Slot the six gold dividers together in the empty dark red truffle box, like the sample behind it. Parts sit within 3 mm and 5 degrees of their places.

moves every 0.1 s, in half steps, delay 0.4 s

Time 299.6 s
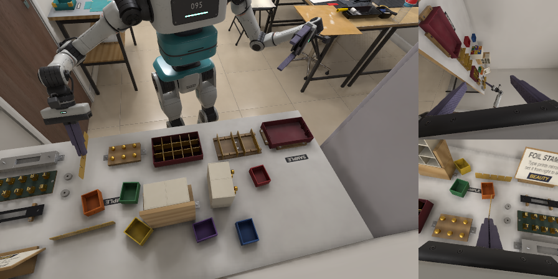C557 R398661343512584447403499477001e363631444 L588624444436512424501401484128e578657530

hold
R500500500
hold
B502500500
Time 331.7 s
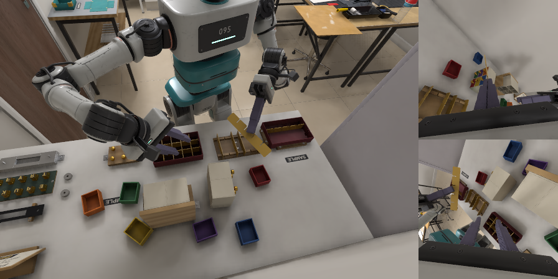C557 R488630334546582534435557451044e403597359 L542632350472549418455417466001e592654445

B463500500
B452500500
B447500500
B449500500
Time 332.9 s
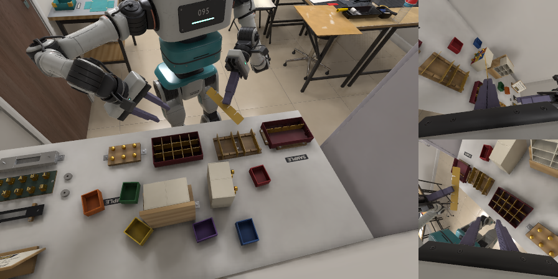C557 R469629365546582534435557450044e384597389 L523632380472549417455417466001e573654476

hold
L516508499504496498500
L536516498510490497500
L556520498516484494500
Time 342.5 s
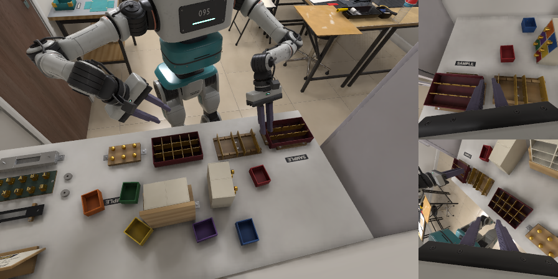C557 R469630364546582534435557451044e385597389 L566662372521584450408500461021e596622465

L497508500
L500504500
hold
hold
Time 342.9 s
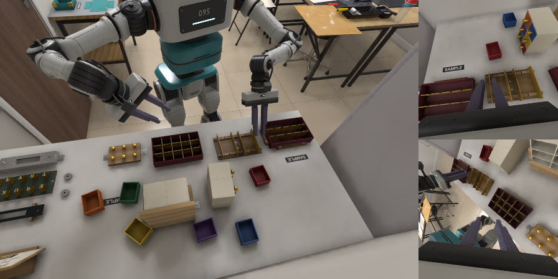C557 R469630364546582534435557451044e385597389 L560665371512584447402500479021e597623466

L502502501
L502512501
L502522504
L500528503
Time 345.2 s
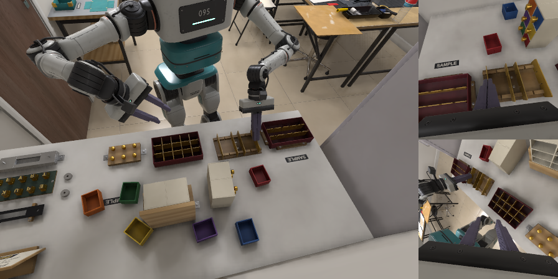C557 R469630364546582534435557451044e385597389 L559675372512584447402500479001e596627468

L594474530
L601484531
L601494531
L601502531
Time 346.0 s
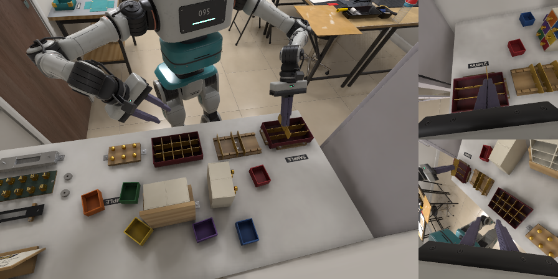C557 R469630364546582534435557451044e385597389 L590659381511584447402500479001e609617484

L526524509
L510516503
L502506501
hold
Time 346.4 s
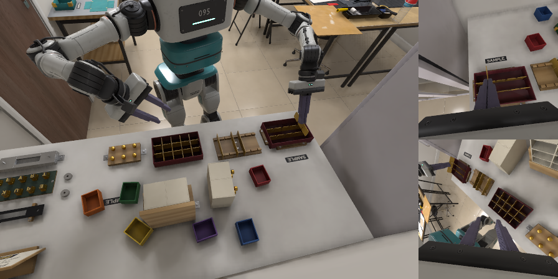C557 R469630364546582534435557451044e385597389 L609663387511584447402500479001e613615496

L500502500
hold
hold
hold
L497502500
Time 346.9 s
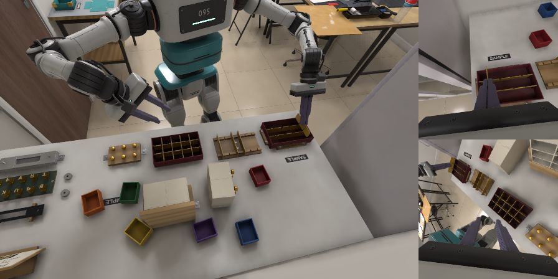C557 R469630364546582534435557451044e385597389 L611665388512584447402500479001e613616498

L496506502
L496510502
L499512502
L500512500
L500510500
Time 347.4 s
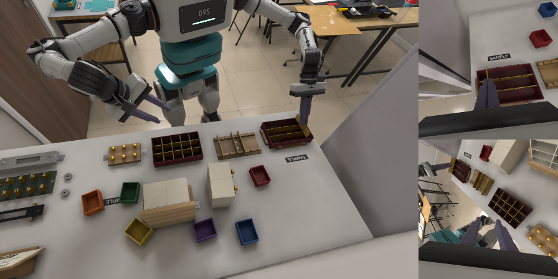C557 R469630364546582534435557451044e385597389 L611666388512584447402500479001e613616498

L500510500
L500510500
L500512500
L500512500
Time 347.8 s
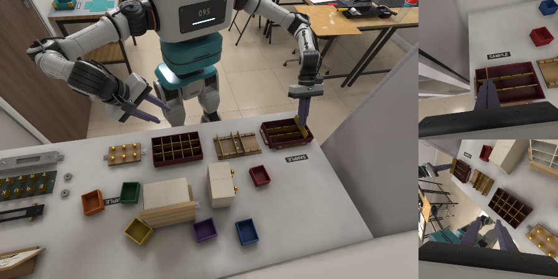C557 R469630364546582534435557451044e385597389 L611669388512584447402500479001e612617498

L500512500
L500510500
L500510500
L503510500
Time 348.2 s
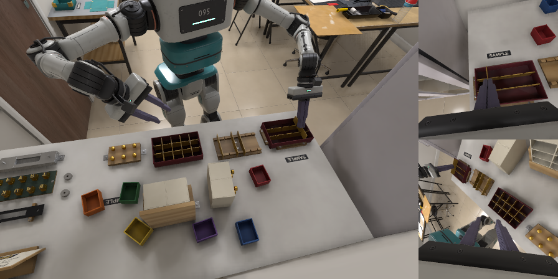C557 R469630364546582534435557451044e385597389 L611671388512584447402500479001e612618499

L503512500
L500512500
L499512502
L500512500
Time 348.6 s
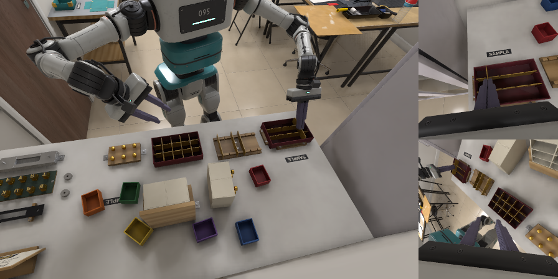C557 R469630364546582534435557451044e385597389 L610673388512584447402500479001e612619499

L500508500
hold
hold
L500500500
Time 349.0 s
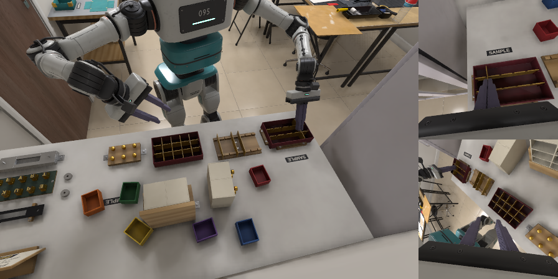C557 R469630364546582534435557451044e385597389 L611676388512584447402500479001e611620499

hold
hold
hold
L500502500500500500521
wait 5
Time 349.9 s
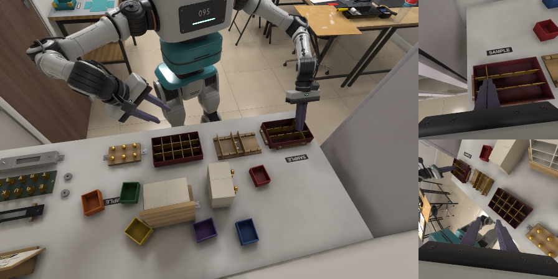C557 R469630364546582534435557451044e385597389 L611676388512584447402500479001e611620499

L500492500
L498476499
L489458495
L468442490
L444438482
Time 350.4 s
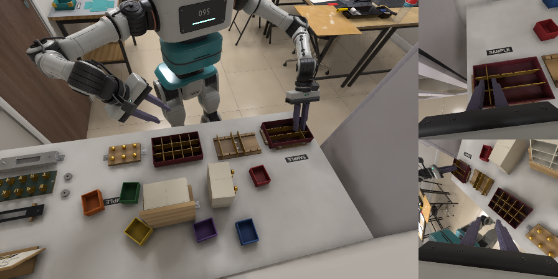C557 R469630364546582534435557451044e385597389 L611676388512584447402500479021e611620499

L420452475
L405468471
L399480469
L397488468
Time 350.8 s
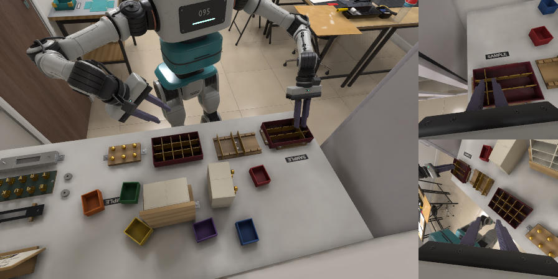C557 R469630364546582534435557451044e385597389 L607668387512584447402500479021e612618497

L394494469
L394498469
L396502467
L397508468
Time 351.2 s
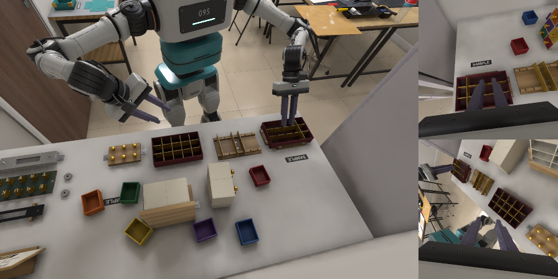C557 R469630364546582534435557451044e385597388 L588660381512584447402500479021e609618485

L401514471
L414520476
L441526483
L467526491
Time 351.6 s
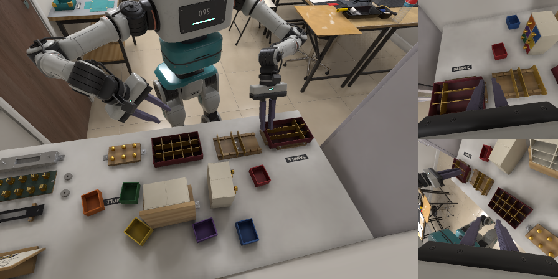C557 R469630364546582534435557451044e385597388 L564659374512584447402501479021e600619468

L488516496
L498508499
hold
L502502501
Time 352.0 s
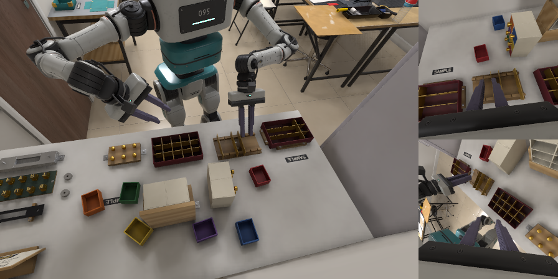C557 R469630364546582534435557451044e385597388 L547662369512584447402501479021e589622457

hold
hold
L499510502
L499522504
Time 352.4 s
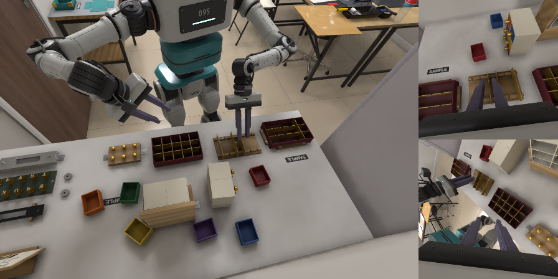C557 R469630364546582534435557451044e385597389 L544666368512584447402500479021e588623457

L500530503
L500534500
L500532500
L500524500
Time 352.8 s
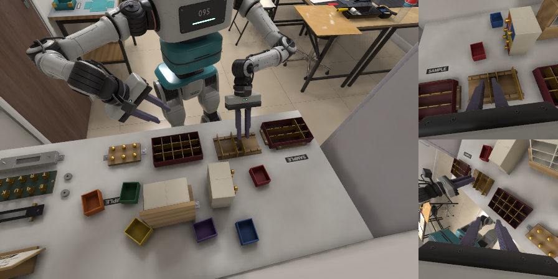C557 R469630364546582534435557451044e385597389 L544667368512584447402500479021e588624457

L500514503
hold
hold
hold
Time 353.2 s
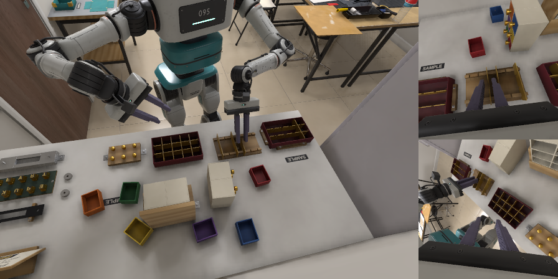C557 R469630364546582534435557451044e385597389 L544674369512584447402500479021e588627458

L500500497500500500478
hold
hold
hold
hold
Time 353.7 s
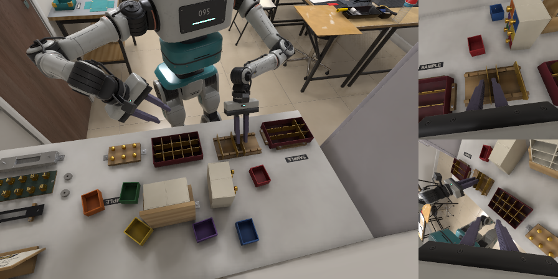C557 R469630364546582534435557451044e385597389 L544675369512584447402500479021e588627459

hold
L499490502
L500472500
L509456501
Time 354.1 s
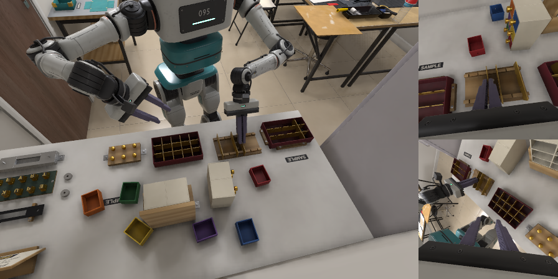C557 R469630364546582534435557451044e385597389 L544675369512584447402500479001e588627459

L520446507
L542448513
L569458520
L586470524
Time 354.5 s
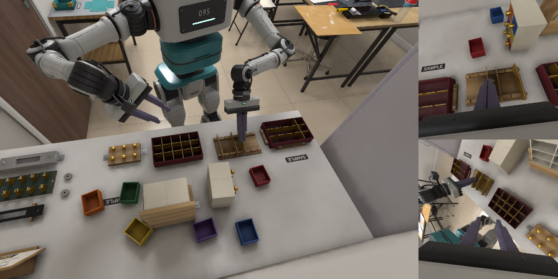C557 R469630364546582534435557451044e385597389 L544671369512584447402500479001e588626458

L593480528
L595490529
L595496529
L595500529
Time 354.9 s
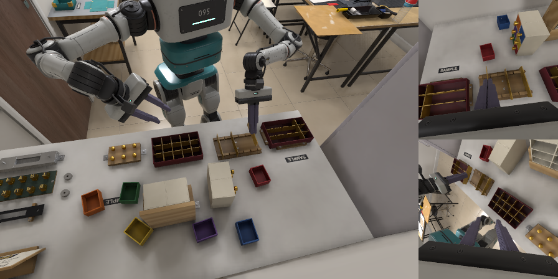C557 R469630364546582534435557451044e385597389 L556661372512584447402500479001e595621462

L595504529
L593510528
L589516527
L571522521
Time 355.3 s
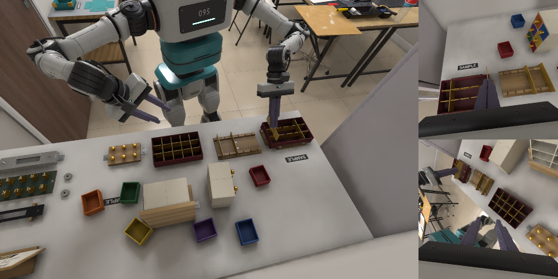C557 R469630364546582534435557451044e385597389 L577659379512584447402500479001e605618476

L547526514
L523522506
L508514503
hold
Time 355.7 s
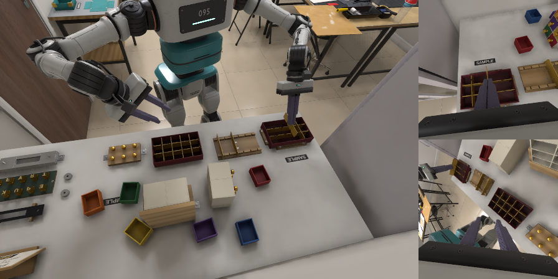C557 R469630364546582534435557451044e385597389 L597661385512584447402500479001e611616490

L498502499
hold
hold
L500500500
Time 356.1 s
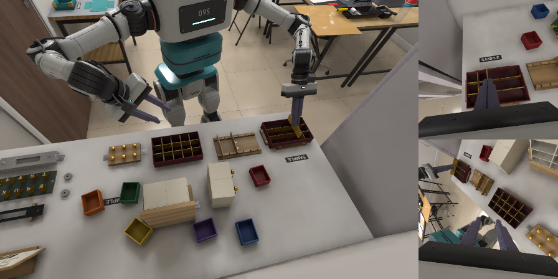C557 R469630364546582534435557451044e385597389 L602665386512584447402500479001e612617494

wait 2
L500502500
L500508500
L500512500
L500512500
L500510500
L500510500
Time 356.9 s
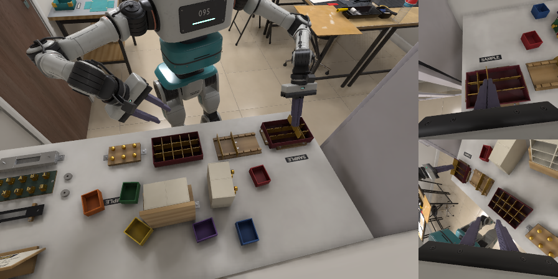C557 R469630364546582534435557451044e385597389 L601666386512584447402500479001e612617494

L500512500
L499514502
L500516500
L500512500
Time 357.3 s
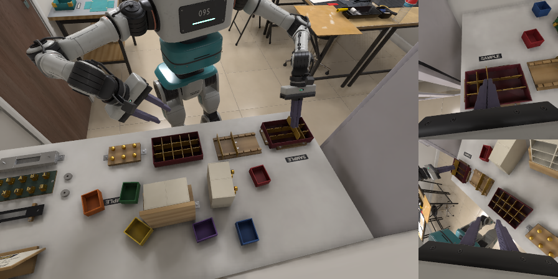C557 R469630364546582534435557451044e385597389 L601668386512584447402500479001e611618494

L500512500
L500512500
L500510500
L500510500
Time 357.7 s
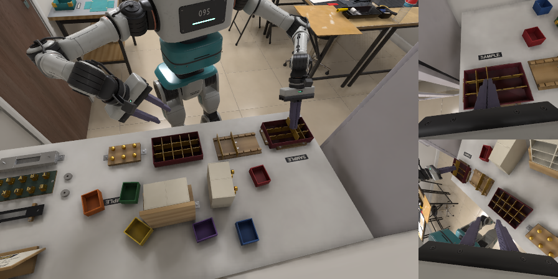C557 R469630364546582534435557451044e385597389 L601670386512584447402500479001e611619495

L500512500
L500512500
L500510500
L500510500
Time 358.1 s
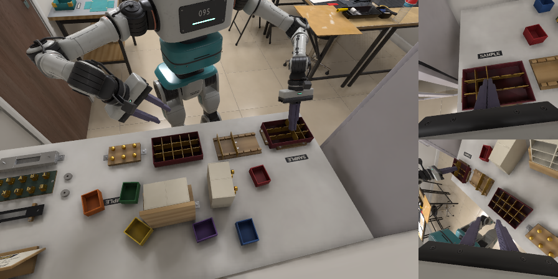C557 R469630364546582534435557451044e385597389 L601673386512584447402500479001e611620495

L500508500
hold
hold
L500500500
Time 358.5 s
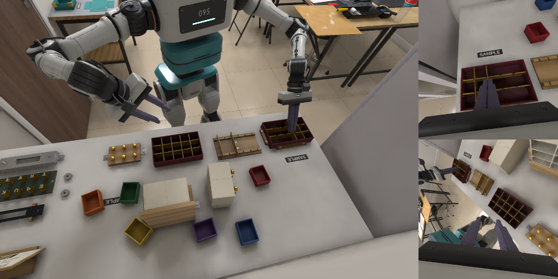C557 R469630364546582534435557451044e385597389 L601676386512584447402500479001e611621495

hold
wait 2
L501500498500500500521
hold
hold
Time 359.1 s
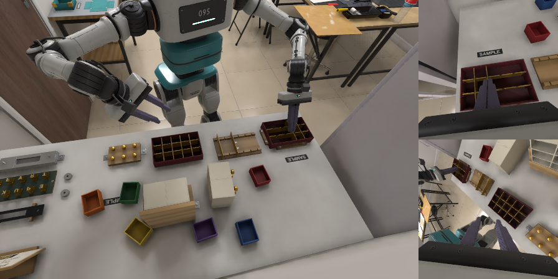C557 R469630364546582534435557451044e385597389 L601676386512584447402500479001e611621495

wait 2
L500500500
L499494502
L499478502
L490460497
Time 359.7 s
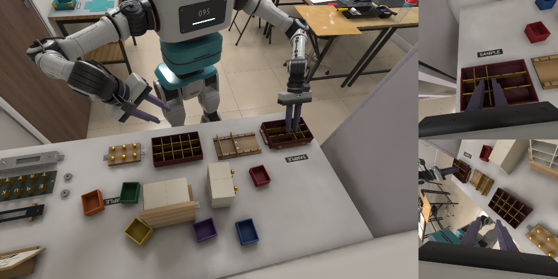C557 R469630364546582534435557451044e385597389 L602676386512584447402500479021e610621495

L470444491
L446440483
L423452477
L407468472
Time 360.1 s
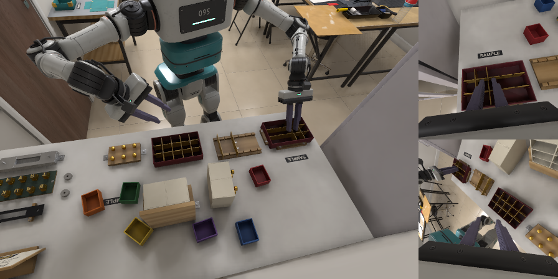C557 R469630364546582534435557451044e385597389 L601673386512584447402500479021e611620495

L400480468
L397488468
L397492468
L399498469
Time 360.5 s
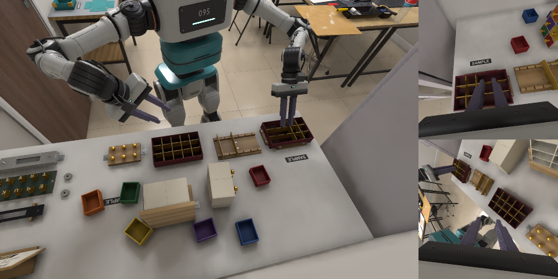C557 R469630364546582534435557451044e385597388 L588661382512584447402500479021e610617487

L399504469
L399508469
L402514469
L414520476
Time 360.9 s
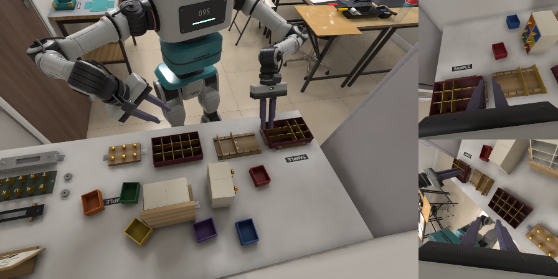C557 R469630364546582534435557451044e385597388 L565659375512584447402501479021e602618471

L443524484
L470524491
L488518496
L497508500
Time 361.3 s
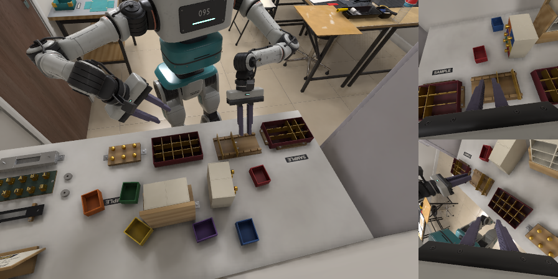C557 R469630364546582534435557451044e385597388 L543661368512584447402501479021e589620456

L500502500
L500502500
hold
hold
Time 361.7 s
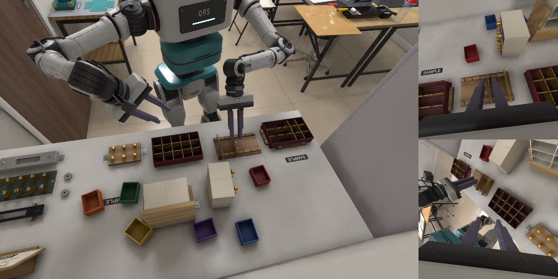C557 R469630364546582534435557451044e385597388 L537666366512584447402501479021e583622452

L500510503
L502524504
L502532504
L500532503
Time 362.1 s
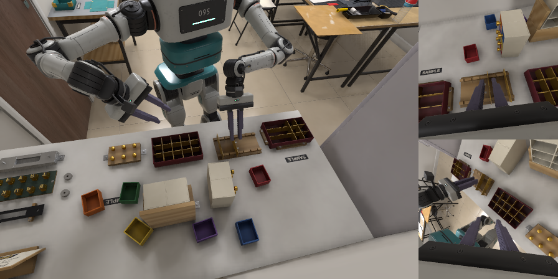C557 R469630364546582534435557451044e385597389 L537666366512584447402500479021e583622452

L500530500
L500524500
L500514500
hold
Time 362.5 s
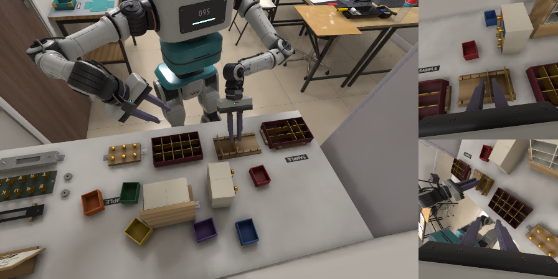C557 R469630364546582534435557451044e385597389 L537671367512584447402500479021e583624453

hold
hold
L500500500500500500478
hold
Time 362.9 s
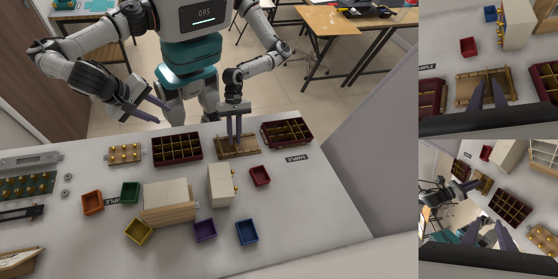C557 R469630364546582534435557451044e385597389 L537675367512584447402500479021e583626454

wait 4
L500490500
L500474500
L506458502
L518446506
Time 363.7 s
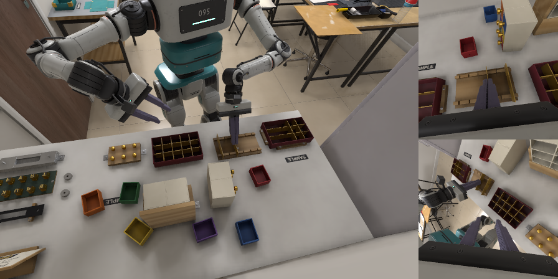C557 R469630364546582534435557451044e385597389 L537675367512584447402500479001e583626454

L541446512
L565456519
L583470525502500501500
L589480527
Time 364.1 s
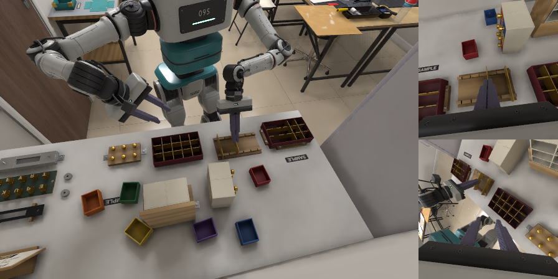C557 R469630364546582534435557451044e385597389 L537670367512584447402500479001e584624454

L592490529
L593496528
L593500528500500500500
L593504528
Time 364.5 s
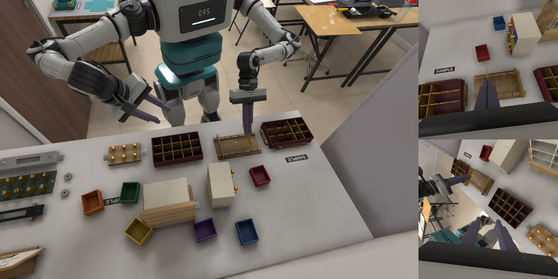C557 R469630364546582534435557451044e385597389 L550660371511584447402500479001e594619460

L591510528
L586514527
L571520521
L545524513
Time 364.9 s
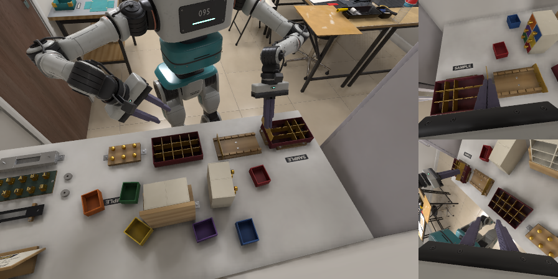C557 R469630364546582534435557451044e385597389 L571659377511584447402500479001e605617475

L521522505
L506514502
L502508501
hold
